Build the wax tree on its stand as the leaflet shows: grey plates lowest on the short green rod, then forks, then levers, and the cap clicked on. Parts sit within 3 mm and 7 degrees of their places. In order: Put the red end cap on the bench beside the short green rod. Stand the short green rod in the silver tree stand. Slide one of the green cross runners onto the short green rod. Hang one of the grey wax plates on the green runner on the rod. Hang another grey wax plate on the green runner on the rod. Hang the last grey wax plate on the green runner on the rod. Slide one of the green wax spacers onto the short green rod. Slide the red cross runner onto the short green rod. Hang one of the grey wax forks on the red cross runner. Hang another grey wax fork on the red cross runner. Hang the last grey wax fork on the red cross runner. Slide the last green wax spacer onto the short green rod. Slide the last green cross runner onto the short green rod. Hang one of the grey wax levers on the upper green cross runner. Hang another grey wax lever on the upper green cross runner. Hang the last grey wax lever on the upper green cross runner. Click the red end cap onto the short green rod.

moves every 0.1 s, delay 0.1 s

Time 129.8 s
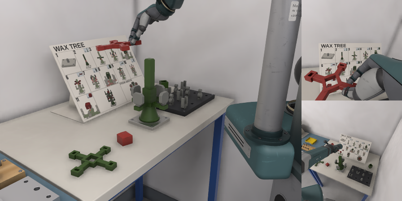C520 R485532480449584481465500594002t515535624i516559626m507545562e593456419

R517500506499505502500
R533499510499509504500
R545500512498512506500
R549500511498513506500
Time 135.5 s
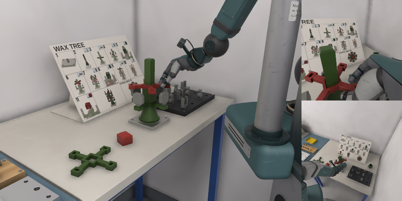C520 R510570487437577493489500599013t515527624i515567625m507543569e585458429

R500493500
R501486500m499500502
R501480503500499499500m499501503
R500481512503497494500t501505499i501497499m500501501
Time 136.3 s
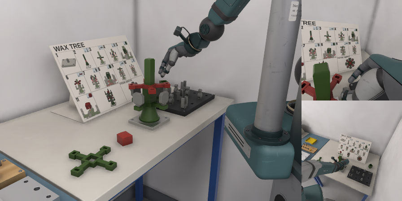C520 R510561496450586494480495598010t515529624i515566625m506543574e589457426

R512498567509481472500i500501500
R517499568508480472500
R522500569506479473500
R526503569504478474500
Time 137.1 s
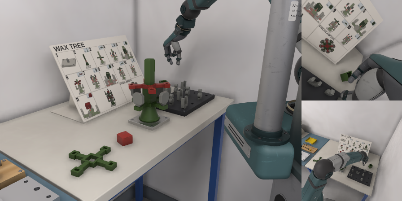C520 R529567554526596505428516567011t515529624i515566625m506543575e576478465

R518548527500490492500
R510542512501495496500
R504533504
R501523500
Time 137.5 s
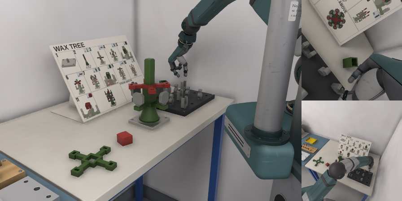C520 R536585564536593508422525557011t515529624i515566625m506543575e574488474

R500516499
R500509499
R500505500
hold
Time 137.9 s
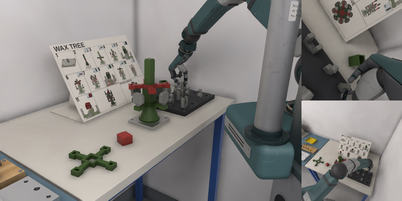C520 R536591564536593509422525557011t515529624i515566625m506543575e573490476

hold
hold
Rt500504500i500497500
hold
Rt500504500i500497500
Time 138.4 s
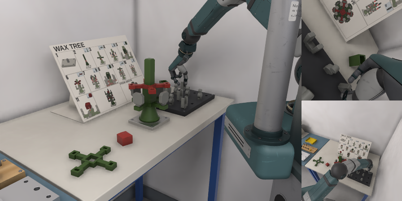C520 R536591564536593509422525557010t515529624i515565625m506543575e573490476

Rt500504500i500497500
Ri500497500
Rt500503500i500497500
Rt500504500i501496500
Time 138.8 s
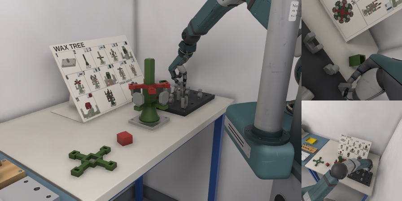C520 R536591564536593509422525557003t515534624i515561625m506543575e573490476

Rt499500500i500501500
Rt500503499i500497499m500500499
Rt500504498i500496498m500500497
R500499500t501505499i501495499
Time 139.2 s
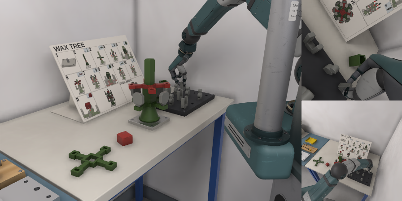C520 R536591564536593509422525557001t515535624i516560625m506543574e573490476

R500496500m500500497
R500490500m500500497
R500484500m500500497
R496474497500499500500m500500497
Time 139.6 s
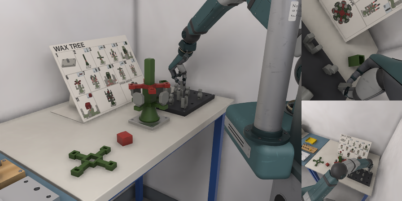C520 R536588564536593509422525557001t515536624i516560625m506543570e574488475

R489464491500497500500
R477453481500494500500t500505499i500495499m500500498
R465445469500491499500
R456443458500488499500
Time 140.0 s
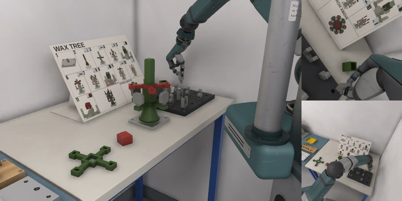C520 R531575560535593511419524554001t515536624i516560625m507544568e574483469

R451447451500486499500
R451458447500485499500
R453473445499485498500
R456487443499485498500
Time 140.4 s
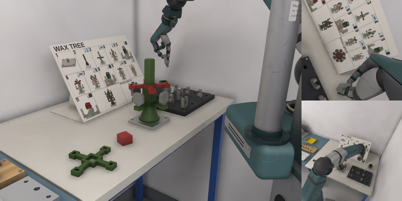C520 R510552538534592520410525535000t515536625i516560626m507544567e571471452

R458495441500485499500
R462499439500485499500
R465501437500485499500
R468502437500485499500
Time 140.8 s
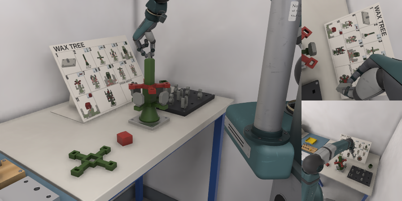C520 R495550515530591527405527515000t515536625i516560626m507544567e569467441

R471501436500485499500
R476500438500486499500
R481501443500487499500
R486502454500490500500
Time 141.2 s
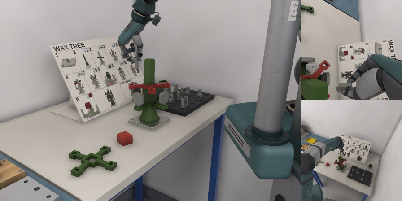C520 R484550490525591534404529495000t515536625i516560626m507544567e569464432

R490502468500493500500
R494504481500496500500
R497507491
R499507497
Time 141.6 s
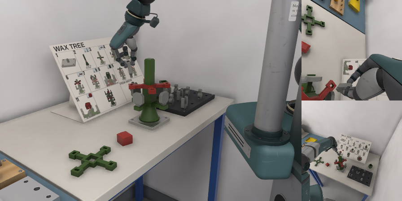C520 R481551479522591536405529486000t515536625i516560626m507544567e570463430

R500505499
R500503500
R500502500
hold
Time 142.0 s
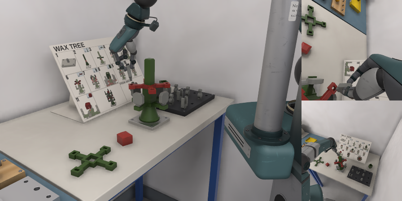C520 R481553479522591536405529486000t515536625i516560626m507544567e569463430

hold
hold
R500503500499500498500
R500507501498501497500t502505498m500501499
R500508501
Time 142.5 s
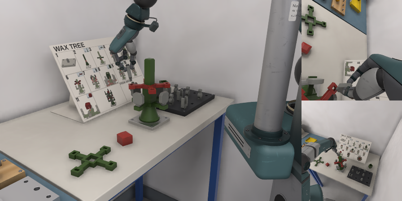C520 R481554479524591535406530486000t515536625i516560626m507544567e568464431

R500506500499501499500
R500505499
R500505500
R502507501t500504499i501494498
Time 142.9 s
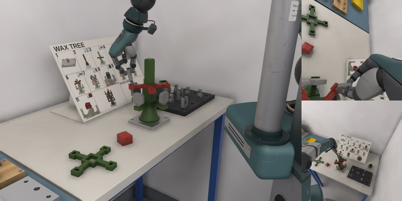C520 R481557479526591534406531487001t516537624i516560626m507545566e567465431

R505507501
R507505501500501500500
R507502501
hold
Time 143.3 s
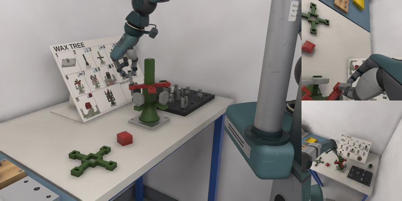C520 R483559479526591533406531487001t516535624i516559625m507545566e567464431

hold
hold
hold
hold
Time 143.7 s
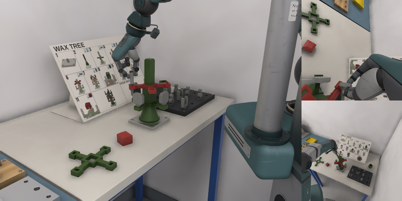C520 R483559479526591533406531487002t516535624i516559625m507545566e567464431

R501501501
R502501502
hold
R501500501
hold
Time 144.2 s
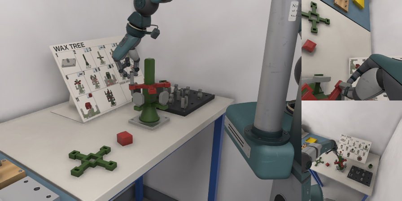C520 R484560480526591534406531488002t516535625i516559625m507545566e567464431

Rt500504499i501497499
Rt500501500i500499500
Rt500499500i500501500
Rt500497500i499503500
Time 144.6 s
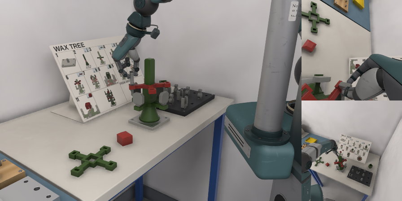C520 R484560480526591534406531488003t516534625i516560625m507545566e567464431

Rt500495500i499505500
Rt500496500
Rt500497500i500502500m500500502
Rm500501503
